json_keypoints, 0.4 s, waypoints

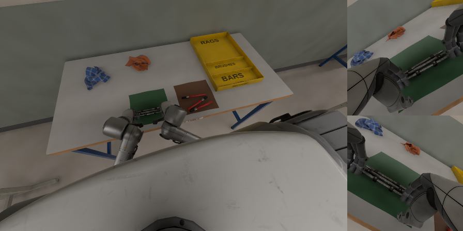R 421 -60 833, 1 12 -99, 100 -7 0, 26, tips 15 30 134, 25 72 135, 7 71 135, -11 73 131. L 432 100 832, -1 -12 -99, -100 7 0, 26, tips 15 -30 134, 25 -71 135, 6 -72 135, -11 -72 131. Base. Camera 111 -19 1463, 42 -14 -90, -31 -95 0
{"right": {"points": [419.3, -74.7, 952.2, 398.1, -58.3, 833.1, 443.5, -61.6, 833.2], "thumb": [15.1, 29.8, 134.2], "index": [24.7, 71.9, 135.0], "middle": [6.7, 71.3, 135.0], "ring": [-11.5, 72.6, 131.2]}, "left": {"points": [433.6, 113.7, 950.7, 409.4, 101.2, 831.6, 455.1, 98.0, 831.5], "thumb": [15.1, -29.5, 134.3], "index": [24.9, -71.5, 135.1], "middle": [6.3, -71.7, 135.1], "ring": [-11.3, -72.1, 131.5]}, "base": [0.0, 0.0, 0.000]}

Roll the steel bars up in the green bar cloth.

{"right": {"points": [419.6, -74.0, 950.9, 398.3, -57.6, 831.7, 444.0, -60.8, 831.9], "thumb": [15.3, 29.5, 134.3], "index": [24.7, 72.0, 134.9], "middle": [6.6, 71.4, 135.0]}, "left": {"points": [433.6, 114.2, 949.4, 409.3, 101.7, 830.3, 455.2, 98.5, 830.2], "thumb": [14.9, -29.2, 134.2], "index": [24.9, -71.6, 135.1], "middle": [6.3, -71.8, 135.1], "ring": [-11.4, -72.8, 131.5]}, "base": [-0.2, 0.2, 0.000]}
